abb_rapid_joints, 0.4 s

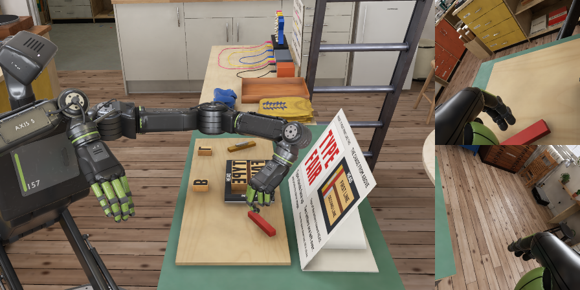R joints 119 14 -83 103 83 -97 88, 425 29 264, 0 0 -100, 100 0 0, 96, tips 15 -12 123, 21 106 124, 4 106 125, -13 107 122, -28 104 102. L joints 81 60 -71 54 116 -104 -98, 474 441 75, 0 0 -100, 14 99 0, 27, tips 15 -26 124, 23 -68 125, 7 -68 125, -10 -40 66, -22 -39 60. Torso joints 287. Base. Camera 1197 -317 828, -68 56 -47, 65 76 -3
T_ROB_R: MoveAbsJ [118.6,14.3,-82.8,103.0,83.1,-96.7,87.8], vmax, fine, tool0;
T_ROB_R: g_MoveTo 96.0;
T_ROB_R: Set_thumb [15.0,-12.1,123.1];
T_ROB_R: Set_index [21.1,105.7,124.2];
T_ROB_R: Set_middle [4.0,106.3,125.3];
T_ROB_R: Set_ring [-12.5,106.7,121.6];
T_ROB_R: Set_little [-28.1,104.4,102.2];
T_ROB_L: MoveAbsJ [80.9,59.8,-70.8,53.8,116.4,-104.3,-98.3], vmax, fine, tool0;
T_ROB_L: g_MoveTo 27.2;
T_ROB_L: Set_thumb [14.7,-25.8,124.2];
T_ROB_L: Set_index [23.3,-68.0,124.9];
T_ROB_L: Set_middle [6.5,-68.0,125.5];
T_ROB_L: Set_ring [-9.7,-40.4,66.0];
T_ROB_L: Set_little [-21.5,-39.0,59.7];
Set_torso [286.7];
Set_base [0.0,0.0,0.0];

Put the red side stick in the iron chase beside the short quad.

T_ROB_R: MoveAbsJ [118.6,14.2,-82.8,103.0,83.2,-96.8,87.8], vmax, fine, tool0;
T_ROB_R: Set_thumb [14.9,-12.0,123.1];
T_ROB_L: MoveAbsJ [81.2,57.4,-71.0,51.9,115.8,-105.5,-100.5], vmax, fine, tool0;
T_ROB_L: g_MoveTo 27.7;
T_ROB_L: Set_thumb [14.6,-25.5,124.3];
T_ROB_L: Set_index [23.3,-68.2,124.9];
T_ROB_L: Set_middle [6.5,-68.2,125.4];
T_ROB_L: Set_ring [-10.4,-40.5,66.4];
T_ROB_L: Set_little [-21.4,-39.1,60.1];
